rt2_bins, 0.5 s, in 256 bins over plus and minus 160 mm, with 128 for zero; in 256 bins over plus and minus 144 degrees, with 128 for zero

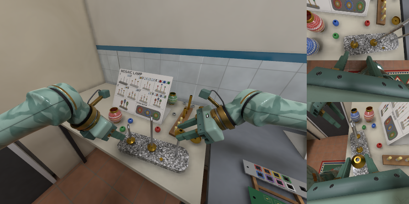R 450 -144 180, 33 66 -67, 90 -44 0, 41. L 494 88 161, 34 -36 -87, -73 -69 1, 54. Base. Head -8 32. Camera 215 -12 461, 84 -12 -53, -14 -99 0

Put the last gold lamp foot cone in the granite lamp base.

0 128 128 56 128 128 128 182 128 128 128 128 128 128 131 128 128 128 128 128
